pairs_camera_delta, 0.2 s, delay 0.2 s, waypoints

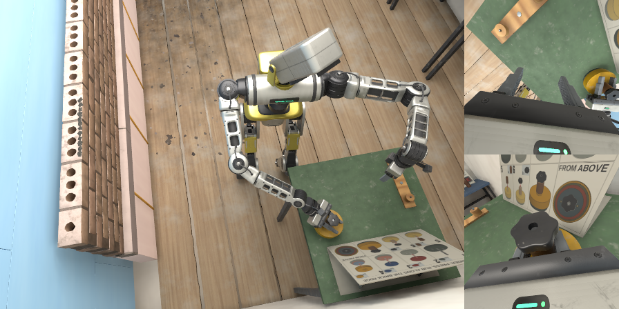R 442 303 1309, 80 58 13, -52 79 -31, 37. L 629 69 1251, 3 38 92, -63 73 -28, 72. Base. Camera 1401, -3 -38 -92

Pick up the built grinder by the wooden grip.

R: position x=-52 y=-8 z=-71 rotation rx=+0.1 ry=+2.8 rz=+6.5 grip=-10 | L: position x=-1 y=-1 z=-1 rotation rx=-0.1 ry=+0.1 rz=+0.0 | base forward=+0 left=+0 turn_left=+0.0
